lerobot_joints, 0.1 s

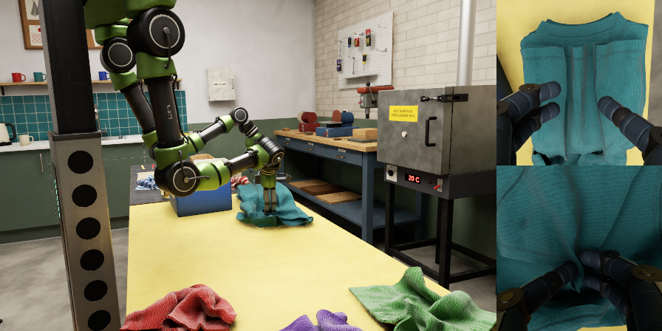R joints -6 -1 103 35 -81 120, 482 -118 838, 0 0 -100, -40 -92 0, 1, tips 0 -10 143, 12 9 145, -12 8 146. L joints -5 15 101 15 -78 159, 602 147 941, 0 0 -100, 89 -46 0, 36, tips 0 27 145, 12 -26 146, -12 -26 147. Torso joints 661. Base. Camera -231 -1195 1227, 50 85 -17, 86 -51 -4
{"right_j1.pos": -5.8, "right_j2.pos": -1.1, "right_j3.pos": 103.1, "right_j4.pos": 34.6, "right_j5.pos": -81.2, "right_j6.pos": 120.3, "right_grip.pos": 1, "right_thumb_x.pos": 0.0, "right_thumb_y.pos": -10.0, "right_thumb_z.pos": 143.4, "right_index_x.pos": 11.5, "right_index_y.pos": 9.0, "right_index_z.pos": 145.3, "right_middle_x.pos": -11.5, "right_middle_y.pos": 7.7, "right_middle_z.pos": 145.6, "left_j1.pos": -5.2, "left_j2.pos": 15.0, "left_j3.pos": 100.7, "left_j4.pos": 14.5, "left_j5.pos": -78.1, "left_j6.pos": 159.4, "left_grip.pos": 29, "left_thumb_x.pos": 0.0, "left_thumb_y.pos": 27.3, "left_thumb_z.pos": 145.3, "left_index_x.pos": 11.5, "left_index_y.pos": -26.1, "left_index_z.pos": 146.5, "left_middle_x.pos": -11.5, "left_middle_y.pos": -26.2, "left_middle_z.pos": 146.9, "t1.pos": 661.4, "forward.pos": 0.0, "left.pos": 0.0, "turn_left.pos": 0.0}

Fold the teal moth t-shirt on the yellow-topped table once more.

{"right_j1.pos": -5.8, "right_j2.pos": -1.2, "right_j3.pos": 103.6, "right_j4.pos": 34.6, "right_j5.pos": -81.5, "right_j6.pos": 120.5, "right_grip.pos": 34, "right_thumb_x.pos": 0.0, "right_thumb_y.pos": -31.2, "right_thumb_z.pos": 145.5, "right_index_x.pos": 11.5, "right_index_y.pos": 30.2, "right_index_z.pos": 146.5, "right_middle_x.pos": -11.5, "right_middle_y.pos": 29.2, "right_middle_z.pos": 146.3, "left_j1.pos": -5.2, "left_j2.pos": 15.0, "left_j3.pos": 100.7, "left_j4.pos": 14.5, "left_j5.pos": -78.1, "left_j6.pos": 159.4, "left_grip.pos": 29, "left_thumb_x.pos": 0.0, "left_thumb_y.pos": 27.4, "left_thumb_z.pos": 145.2, "left_index_x.pos": 11.5, "left_index_y.pos": -25.8, "left_index_z.pos": 146.4, "left_middle_x.pos": -11.5, "left_middle_y.pos": -25.9, "left_middle_z.pos": 146.8, "t1.pos": 661.4, "forward.pos": 0.0, "left.pos": -0.1, "turn_left.pos": 0.0}
